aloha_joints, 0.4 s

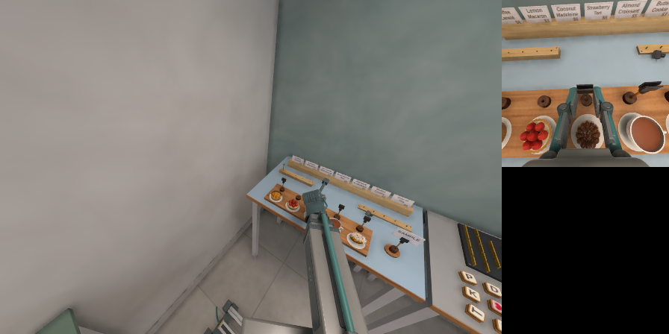R joints 2 87 10 10 -31 -46 42, 679 -104 112, 65 -39 -65, -51 -86 0, 25. Torso joints 652. Base. Camera 40 181 795, 78 10 -62, 13 -99 0
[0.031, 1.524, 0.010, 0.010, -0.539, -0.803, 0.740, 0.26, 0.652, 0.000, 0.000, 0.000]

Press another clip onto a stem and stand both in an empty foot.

[0.034, 1.514, 0.010, 0.010, -0.534, -0.789, 0.734, 0.40, 0.652, 0.000, 0.000, 0.000]
